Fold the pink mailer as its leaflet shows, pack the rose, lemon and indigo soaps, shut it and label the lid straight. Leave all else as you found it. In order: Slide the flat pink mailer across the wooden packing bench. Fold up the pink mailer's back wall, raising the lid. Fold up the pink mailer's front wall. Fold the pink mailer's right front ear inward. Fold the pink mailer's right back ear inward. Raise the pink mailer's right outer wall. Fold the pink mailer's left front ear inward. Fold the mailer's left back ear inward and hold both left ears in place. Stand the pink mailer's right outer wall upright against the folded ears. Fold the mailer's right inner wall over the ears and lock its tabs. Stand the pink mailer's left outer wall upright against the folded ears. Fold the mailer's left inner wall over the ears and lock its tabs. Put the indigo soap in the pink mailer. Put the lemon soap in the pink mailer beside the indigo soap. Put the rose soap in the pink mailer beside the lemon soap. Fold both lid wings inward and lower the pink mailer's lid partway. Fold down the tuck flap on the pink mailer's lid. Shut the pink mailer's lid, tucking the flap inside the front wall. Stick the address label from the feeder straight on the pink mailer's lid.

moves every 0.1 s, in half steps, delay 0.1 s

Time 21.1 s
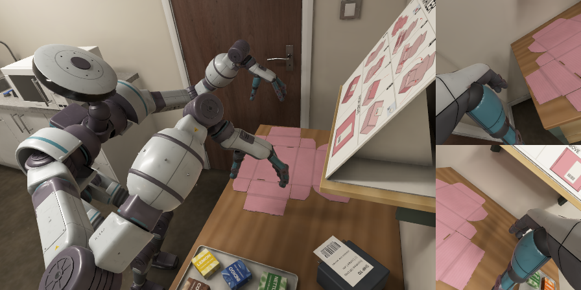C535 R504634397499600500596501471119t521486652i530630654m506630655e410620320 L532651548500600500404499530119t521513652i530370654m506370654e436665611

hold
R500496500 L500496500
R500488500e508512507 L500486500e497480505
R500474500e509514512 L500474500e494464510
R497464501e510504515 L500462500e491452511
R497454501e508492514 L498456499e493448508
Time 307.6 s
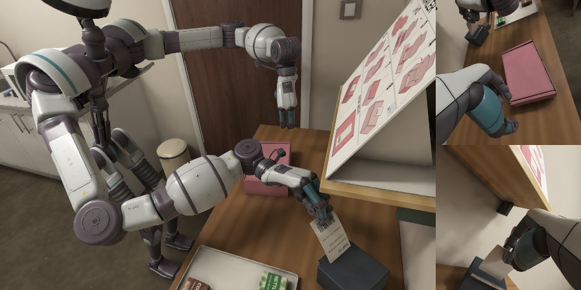C535 R538639364544566439537425445000t522551652i530566654m505566654e398633368 L538641480499595531500469595045t521475653i530409655m506409655e503583593

R464490604496476495500e466514491
R464506609494474494500t501518493i499487494e465518496
R464506609495474493500e467516497
R464506609495472493500t502520492i499486494m500492496e472516497
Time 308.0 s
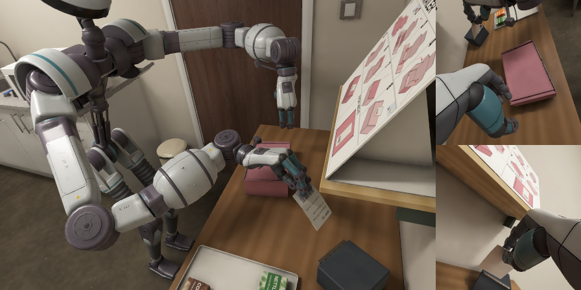C535 R531636385556562445543422455000t522551652i530566654m506566655e391635366 L538641481499595531500469595045t521475653i530409655m506409655e503583593

R464506609497472494500e475516499
R464508609496472495500t502521491i499485493e477516503
R464502609495474493500e481514505
R463506610495474493500t502523491i500483493m501491496e484516507
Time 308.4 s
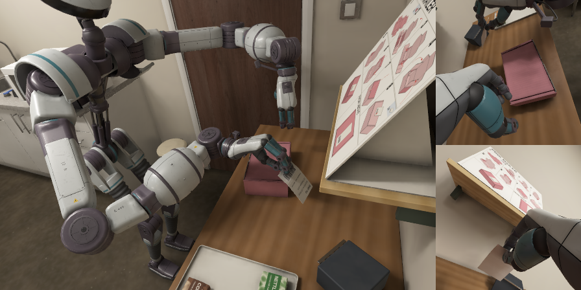C535 R524636407568558456547418466000t521551652i529566654m505566654e386638366 L538641481499595531500469595045t521475653i530409655m506409655e503583593

R464508609496472495500e487518506
R464506609496472495500t503524490i500482492m501490495e490516508
R464506609497472494500t502525489e492516509
R464504609495472493500t502526488i499481491m501490494e496516511
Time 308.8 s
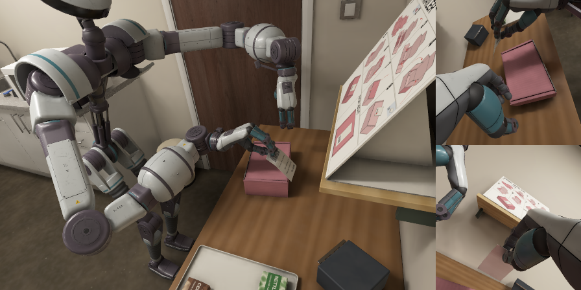C535 R517637430578553467548415477000t521551652i529566654m506566655e384642368 L538641481499595531500469595045t521475653i530409655m506409655e503584593

R468508602496474495500e497516512
R480518565498482496500t503528487i500480490m501490494e496512511
R494526526e491510507
R501524503t503529486m501489494e492506502
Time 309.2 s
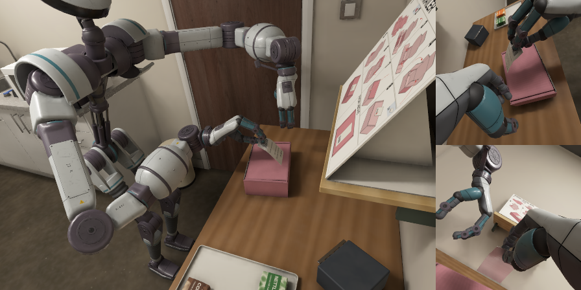C535 R512639447584550478548413486000t522551652i536564653m506566654e383645370 L538641481500595531500469595045t521475653i530409655m506409655e503583593

Rt503522490i492491496m501490495
R501500498t504516493i494497499m501489495
Ri495495498
Rt500491503i501503502m500499500
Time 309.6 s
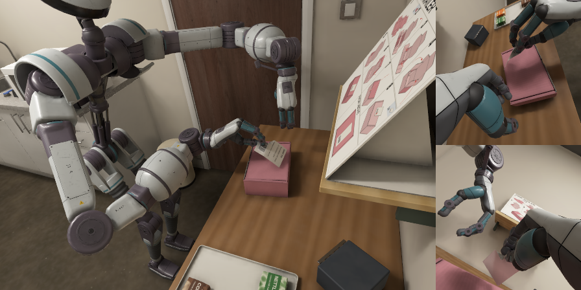C535 R512641447584550478548413486000t517556650i531561652m506566654e382646371 L538641481499595531500469595045t521475653i530409655m506409655e503583593

Rt500484505i504506503
Rt499479505i505508503m501499499
Rt499483503i506509503
Rt499495500i501502501m500501500
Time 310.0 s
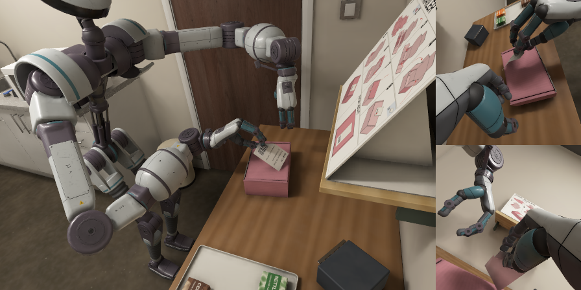C535 R512641447584550478548413486007t516539655i535567655m506565653e382646371 L538641481499595531500469595045t521475653i530409655m506409655e503583593

Rt501510497i498498499
Rt502520495
Rt504528492i498497499
Rt504528490
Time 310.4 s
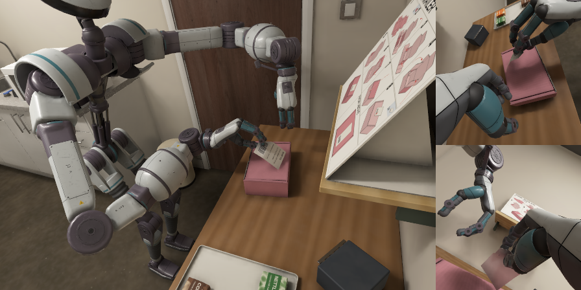C535 R512641447584550478548413486000t517549652i534567655m506566654e382646371 L538641481499595531500469595045t521475653i530409655m506409655e503583593

Rt503525490m500499500
Rt501516493i499497499m500495498
Rt498505497i498494498m501490496
Rt496493501i497491497m501485493
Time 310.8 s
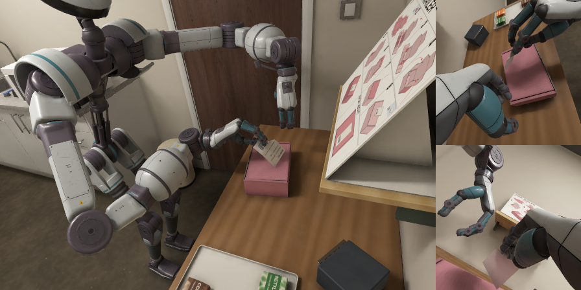C535 R512641447584550478548413486000t519563648i534569656m505571656e382646371 L538641481499595531500469595045t521475653i530409655m506409655e503583593

Rt496491502i497492498m501488495
R503498499t499500501i500499500m500498499
R504494500t501506499i502505501m500505501
R505490499t502505498m500506501
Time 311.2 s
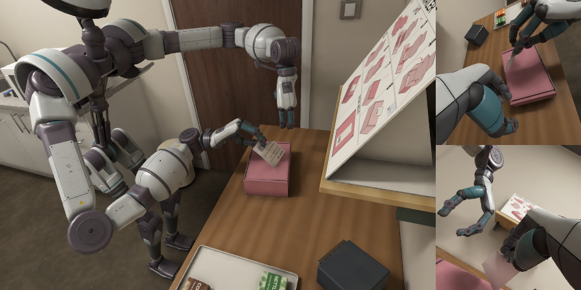C535 R512641447584550478548413486000t517557650i533565655m505567655e382645371 L538641481499595531500469595045t521475653i530409655m506409655e503583593

R504490498i501504500m500504500
R503494499m500502500
R503496499t500498500i500504500m500503500
Rt501489503i500508500m500505500
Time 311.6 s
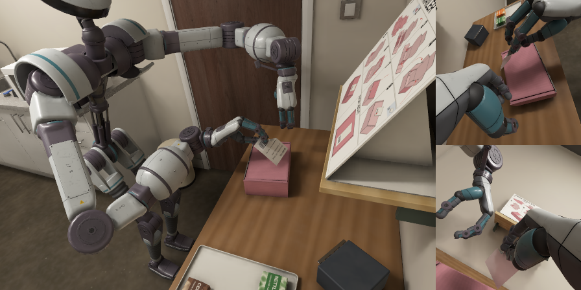C535 R513639447584550478548413486000t519561648i535570655m505573656e383645371 L538641481499595531500469595045t521475653i530409655m506409655e503583593

Rt502482504i498508499m501503499
Rt503479505i497503499
Rt503481504i496499500
Rt502486503m500499500
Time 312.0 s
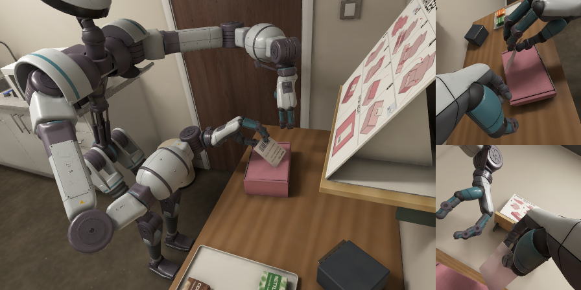C535 R513639447584550478548413486015t521542652i532577655m506576655e383645371 L538641481499595531500469595045t521475653i530409655m506409655e503583593

Rt502491501
Rt501496501
Rt500501500
Rt499503500
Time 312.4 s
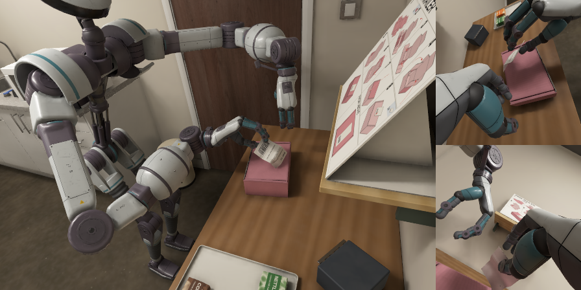C535 R513639447584550478548413486025t523530655i530576655m506575655e383645371 L538641481499595531500469595045t521475653i530409655m506409655e503583593

Rt499505500
Rt499505499
Rt499506499
Rt499505499
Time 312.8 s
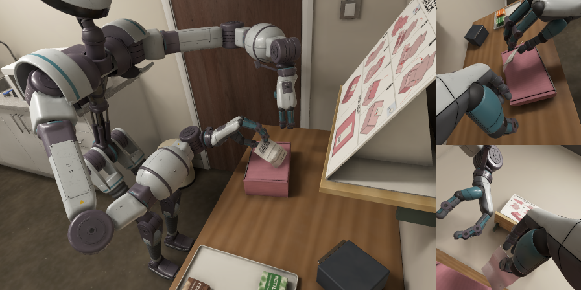C535 R513639447584550478548413486019t522536654i530576655m506575655e383645371 L538641481499595531500469595045t521475653i530409655m506409655e503583593

Rt499504499
hold
Rt500502500
Rt500501500
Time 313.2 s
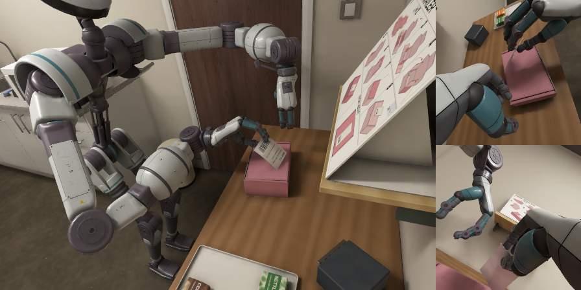C535 R513639447584550478548413486015t521541653i530576655m506575655e383645371 L538641481499595531500469595045t521475653i530409655m506409655e503583593

hold
hold
hold
hold
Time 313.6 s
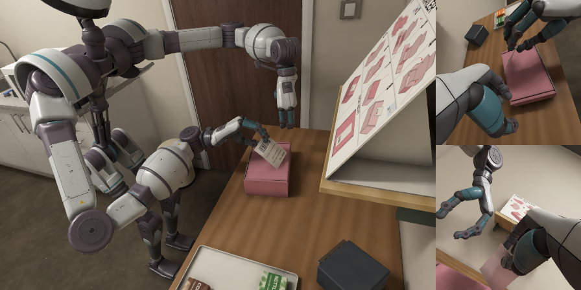C535 R513639447584550478548413486014t521541653i530576655m506575655e383645371 L538641481499595531500469595045t521475653i530409655m506409655e503583593

R499502502493494500500
R499504502486486501500t500499500
R500504500481480501500e487460462
R500504500478476501500
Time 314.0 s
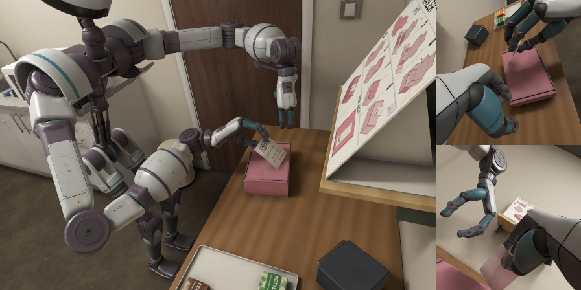C535 R513639447585549480549413495014t521541653i530576655m506575655e383643369 L538641481499595531500469595045t521475653i530409655m506409655e503583593

R499504502476472502500
R499506502475472504500
R500506500476474505500
R500504500477476503500
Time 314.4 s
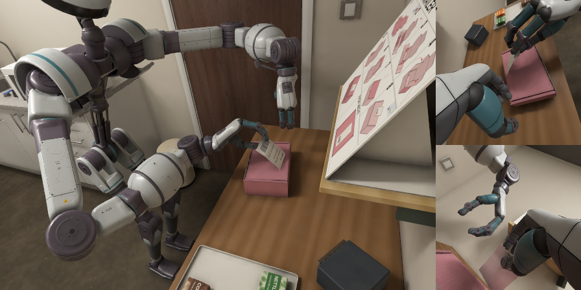C535 R513640448587547487549415519015t521540653i530576655m506575655e380634360 L538641481499595531500469595045t521475653i530409655m506409655e503583593

R500506500480478502500
R500504500482480503500e497460473
R500502500486484504500
R500500500490488501500t500499500
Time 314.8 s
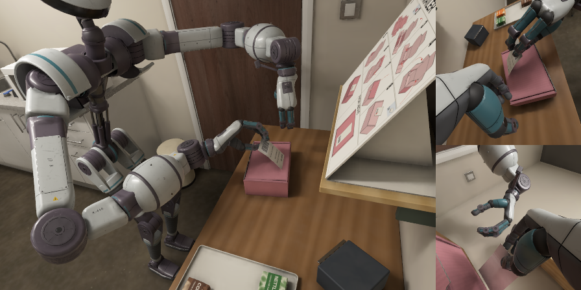C535 R513641448588547493546420538015t521540653i530576655m506575655e378626355 L538641481499595531500469595045t521475653i530409655m506409655e503583593

R500500500
hold
hold
hold
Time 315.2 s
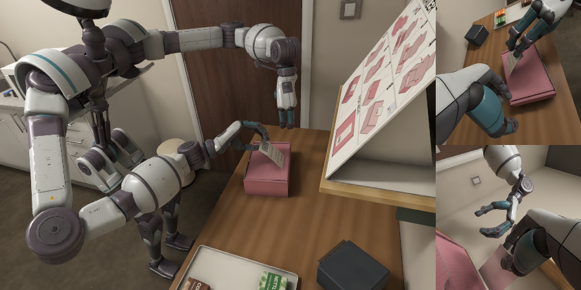C535 R513641448588547495545421542016t521540653i530576655m506575655e378624353 L538641481499595531500469595045t521475653i530409655m506409655e503584593

Rt501501500
R499502502 L498502496
R497508501 L493508489
R495516501499500497500 L490512485
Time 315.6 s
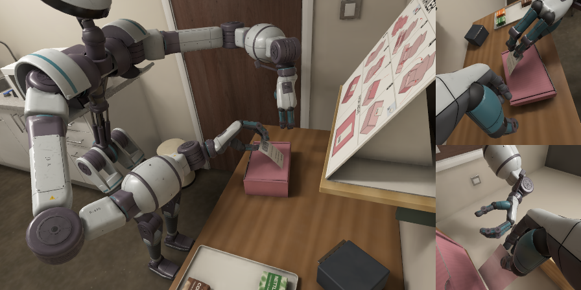C535 R513642449588547495545421542015t522540653i530576655m506575655e378624353 L538641480499595531500469595045t521475653i530409655m506409655e503584592

R492522502499500495500 L490514482
R487526502498500492500 L490512482
R484528504498500492500 L489512484
R481528505498500492500e483520509 L489512484e504498489
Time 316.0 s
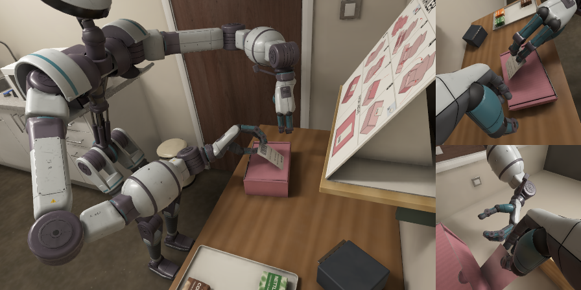C535 R511646449590544495542420543015t522540653i530576655m506575655e375628355 L536644477499595531500469595045t521475653i530409655m506409655e503585590

R483526506498500492500t499500501 L489512484
R485528503498500492500 L490512482500498500500
R487528502498500492500t499500500 L490514482
R490524501497500494500 L490512482
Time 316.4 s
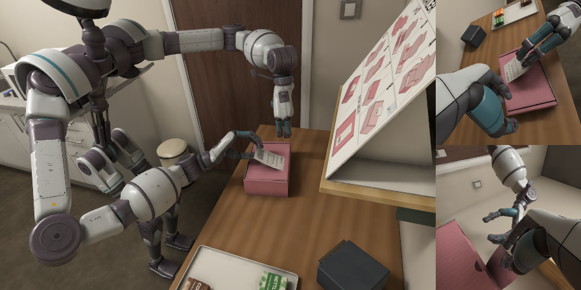C535 R508651450592538494537418544015t521540654i530576655m506575655e371632357 L534647473499595531499469595045t521475653i530409655m506409655e504585588

R494516503499500495500 L490512482
R496512502 L491510488
L496506495
hold
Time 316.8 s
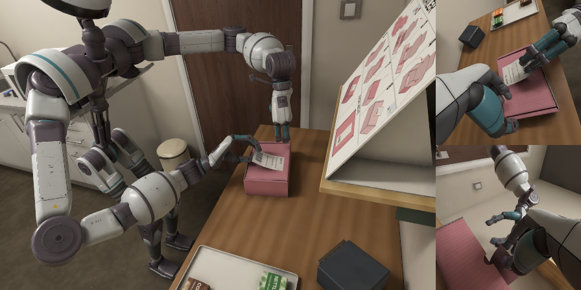C535 R506655450593535494534417544015t521540653i530576655m506575655e369635358 L532649470499595532500468595045t521475653i530409655m506409655e505587585

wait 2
Rt501500500
hold
L500498500
hold
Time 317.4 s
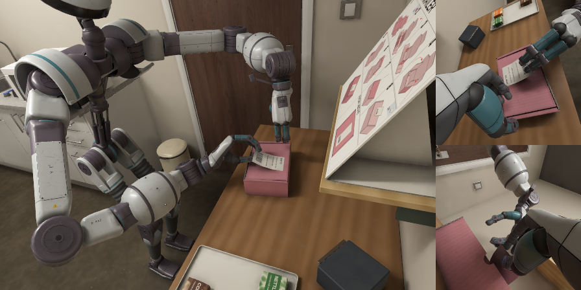C535 R506655450593535494534417544015t522540653i530576655m506575655e369635358 L532649470499595531499469595045t521475653i530409655m506409655e505587585

hold
hold
L489506471
R499500497500498500500 L480512439
